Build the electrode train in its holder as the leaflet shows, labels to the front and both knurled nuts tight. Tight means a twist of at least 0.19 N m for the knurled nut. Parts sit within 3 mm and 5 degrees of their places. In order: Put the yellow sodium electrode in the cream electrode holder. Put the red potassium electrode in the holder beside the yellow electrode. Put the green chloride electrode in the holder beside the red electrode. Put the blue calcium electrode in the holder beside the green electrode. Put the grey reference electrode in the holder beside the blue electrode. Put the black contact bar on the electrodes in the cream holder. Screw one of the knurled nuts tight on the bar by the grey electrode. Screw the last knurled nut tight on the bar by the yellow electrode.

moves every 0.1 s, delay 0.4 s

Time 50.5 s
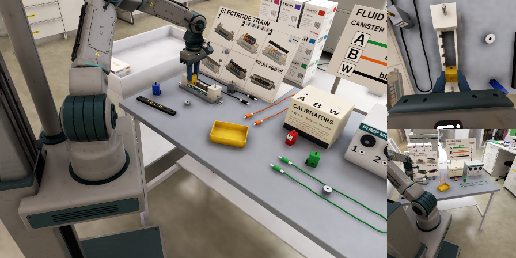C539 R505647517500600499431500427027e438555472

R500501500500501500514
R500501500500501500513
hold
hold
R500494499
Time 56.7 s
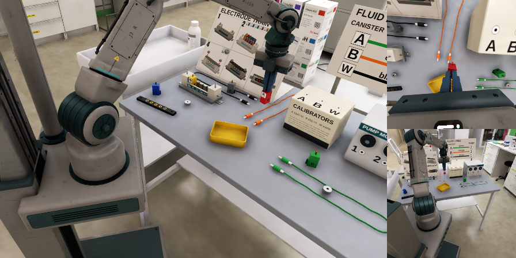C539 R562620460501600500582499443004e480535439

R456502547500497500500e475498512
R457502547500497501500e477500512
R457502547501497501500e478502512
R456503548501497500500
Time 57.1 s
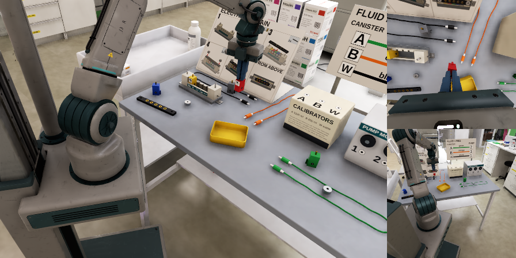C539 R540621482501600499584499446004e468532444

R457503546500498500500
R464507539500498500500
R471512531
R482515519500499501500
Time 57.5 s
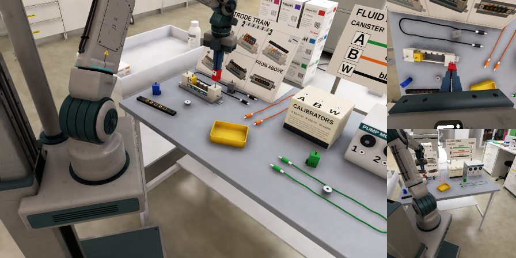C539 R523622500500600500586500450004e458533449

R491515510
R497510504
hold
R500500499
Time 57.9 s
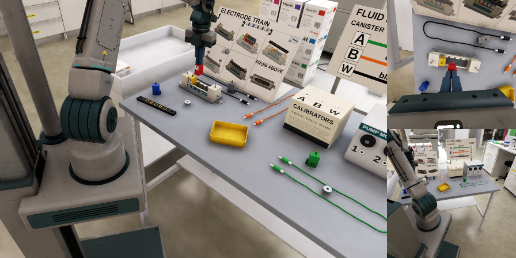C539 R510626513500600499588499452004e453536454

hold
hold
R502504499501500499500
R503509498
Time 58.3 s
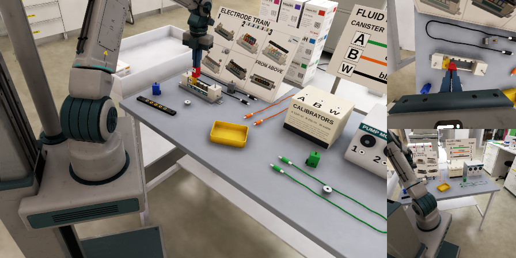C539 R509629514500600499588500452004e453537455

R502515499
R501519500
R500519500e500507509
R500517499
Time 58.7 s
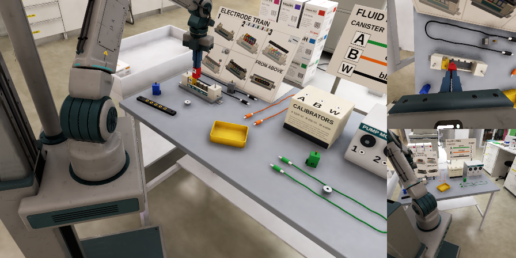C539 R510632513500600500588500452004e453537456

R499516499
R500515499
R500509500
hold
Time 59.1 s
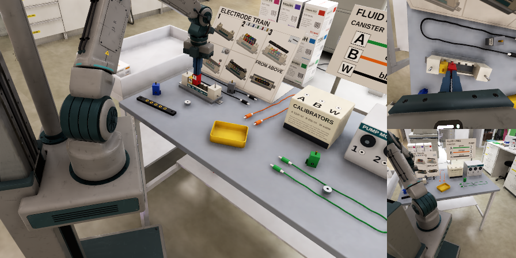C539 R510639514500600500588500452004e454540459

hold
R500501500500499500514
R500501500500499500510
hold
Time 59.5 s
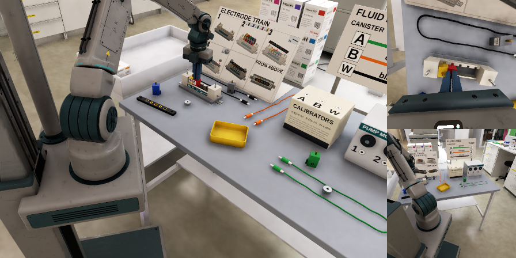C539 R510643514500600500588500452004e454542460

hold
R501497499
R502490498
R508482490500500500539
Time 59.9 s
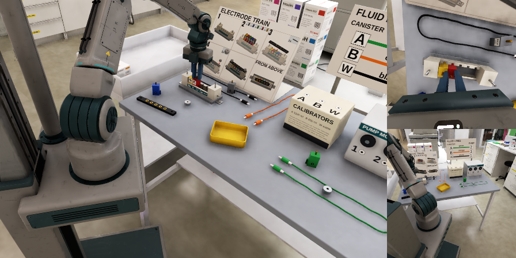C539 R510643514500600500588500453014e454542460

R517477478
R526480466500499500500
R533488458
R537496454500499500500e517493485
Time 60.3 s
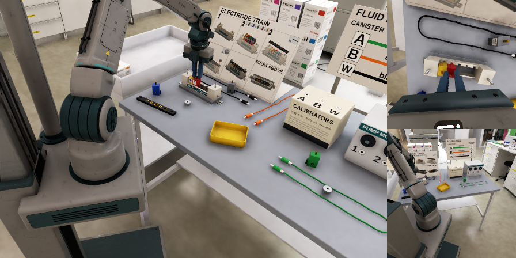C539 R512638511500600500588500453046e455540458

R538499452500498500500e518496487
R538499452
R537500452499499500500
R538500452499498500500
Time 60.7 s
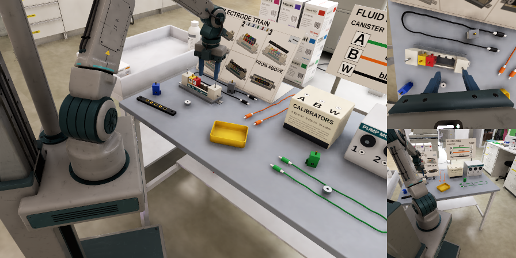C539 R525634495500600500589500454053e461535450

R538500453
R538500453500499500500
R537500452500499500500e524505488
R538500452500498499500
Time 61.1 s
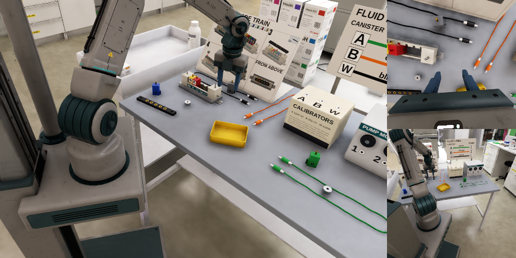C539 R544633473500600500590500457053e471534444

R538500453
R538500452500499500500
R538500452500498500500
R538500453e529514484
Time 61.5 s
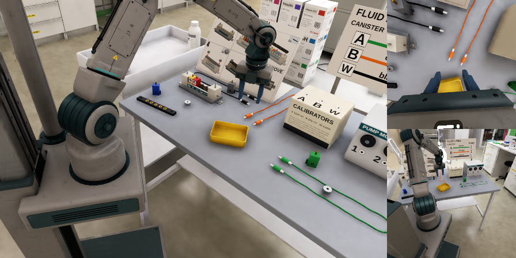C539 R561633453501600500591500459053e482535439

R538500453500499500500
R538500453500499500500
R538500451500498499500
R536503454
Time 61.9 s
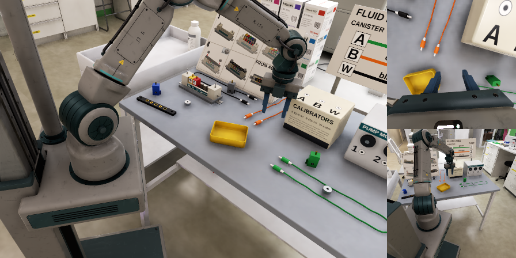C539 R576633435500600500592500460053e495540431

R533509459500499500500
R525514469
R514515483
R504511494e505508501
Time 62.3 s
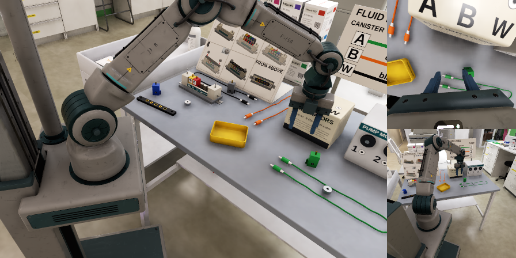C539 R593634415500600500593500462053e509549421

hold
R500502500
hold
hold
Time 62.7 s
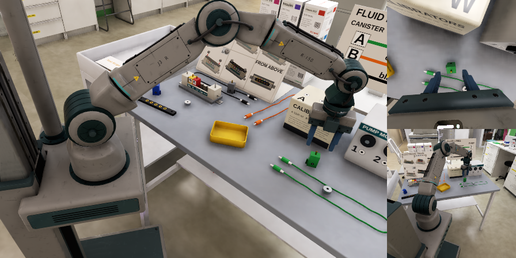C539 R600639407500600500593500463053e517556417

R499505500
R499511500
R499518500499500500500
R499520500
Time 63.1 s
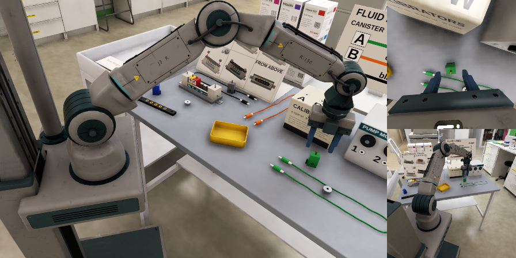C539 R600640407500600500593500463053e517556417

R499518500
R499514500
R500508500
hold
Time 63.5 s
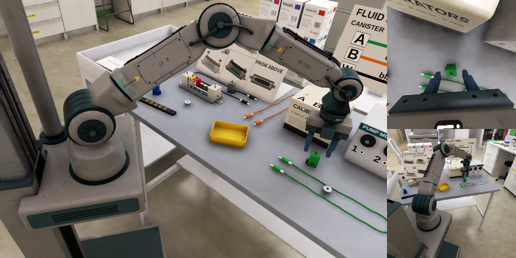C539 R600648407500600499593500463053e518559418

hold
R500499500500500499460
R500499500500500500460
R500499500500500500468
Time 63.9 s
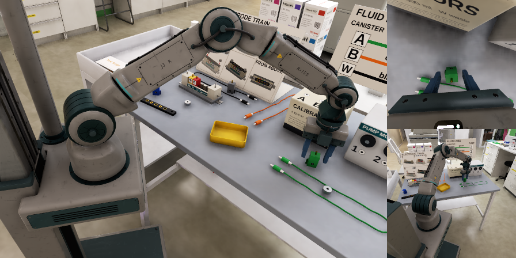C539 R600651407500600499593500463053e519560418

hold
R500500500
hold
hold
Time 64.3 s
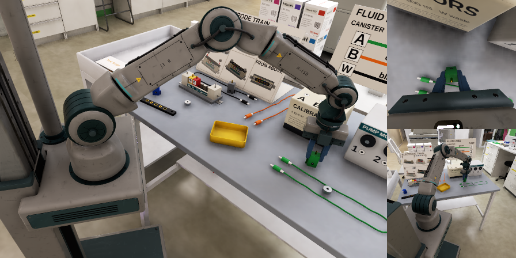C539 R600650407500600499593499463027e518560418

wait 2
R500492500
R498482502500501500500
R490468510500504500500
R481461520500507500500
R471463531500510500500e469470521
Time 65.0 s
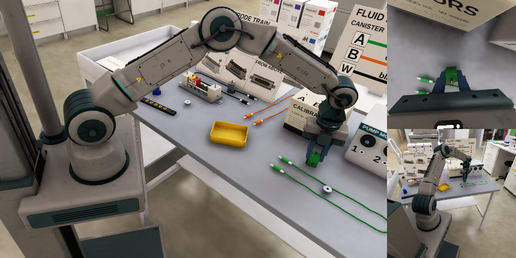C539 R600650407500600499593499463027e518559418

R464471539500513501500
R460480544500515501500
R458487545500516501500
R457492545500516500500
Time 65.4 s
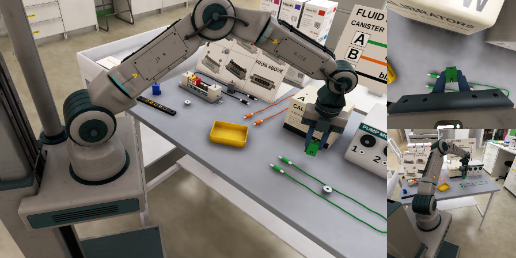C539 R594637412501600499590499456027e509548423

R457495545500516500500e462483522
R456497546500516501500e463487521
R457499546500516501500e464489519
R457500546500516500500e465491517
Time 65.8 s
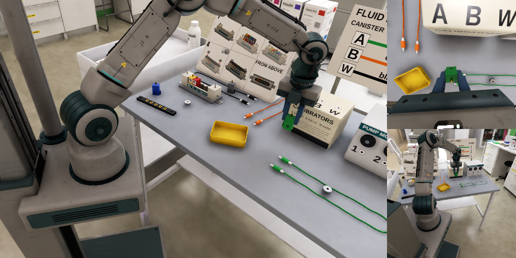C539 R576629431501600499578499437027e492538432

R457500546500517500500e465493515
R457500547501518501500e467495514
R459500547501519501500e468497515
R460500548500522500500
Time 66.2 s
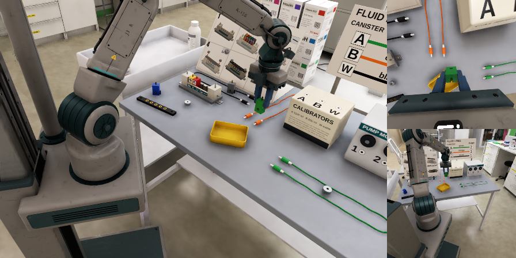C539 R557628450501600499560499420027e475532440

R461500549500526500500
R463500550500531500500
R466500551500536500500
R471501552501542500500e474520529
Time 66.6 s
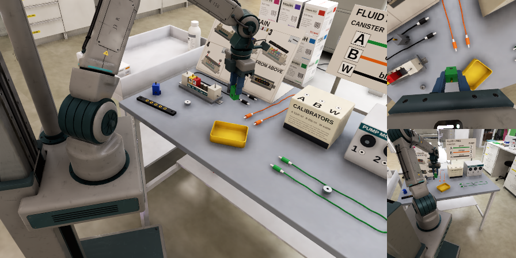C539 R538628470500600500536500407027e461531446

R476503551501546500500e477525531
R482507544501543500500e483525527
R486510534501535500500e488523522
R492513521501522500500
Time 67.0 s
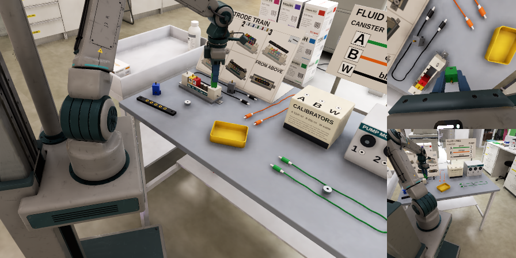C539 R522628491501600499488499401027e448537456

R496514510501511500500
R499509503
R500503500500501500500
R500500500
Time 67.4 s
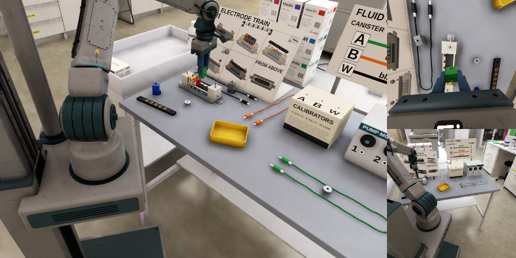C539 R513632509500600499434500425027e442546466

hold
R500500499
R501504499500500501500
R503508499
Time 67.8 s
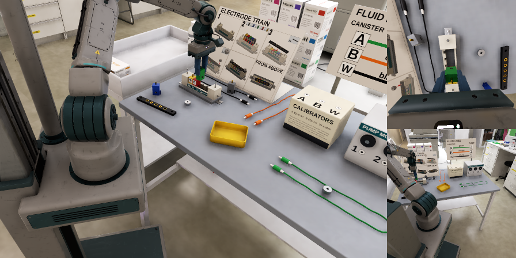C539 R513635510500600500431500427027e442548467

R503514499
R500518499
R499519500
R500517500
